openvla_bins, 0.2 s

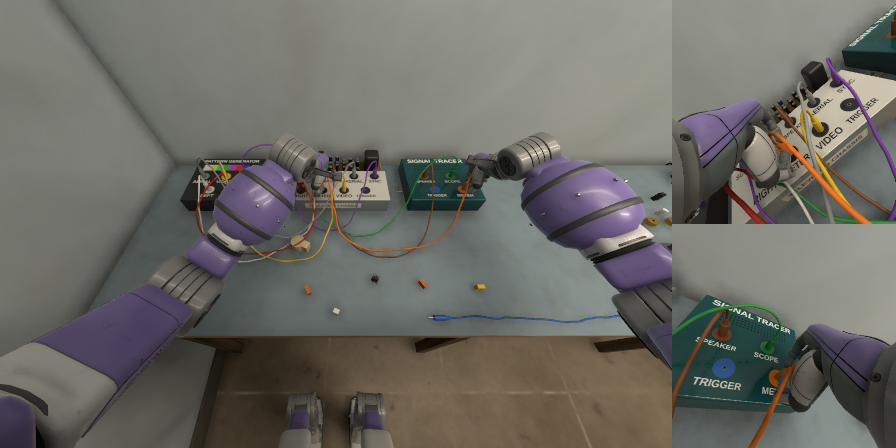R 370 -108 633, -1 53 85, 33 -80 50, 6, tips 17 32 107, 18 63 108, 7 44 70, -10 41 63. L -41 -107 634, 2 52 85, -17 84 -51, 6, tips 18 -32 106, 18 -63 107, 7 -44 72, -10 -42 64. Base. Head 0 55. Camera 1324, 0 -57 -82

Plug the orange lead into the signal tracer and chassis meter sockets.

128 126 126 127 132 125 32 128 128 127 128 128 128 128 128 129 128 128 128 129 126 125 126 127 129 31 128 128 127 128 128 128 128 128 129 128 128 128 128 128 128 128 128
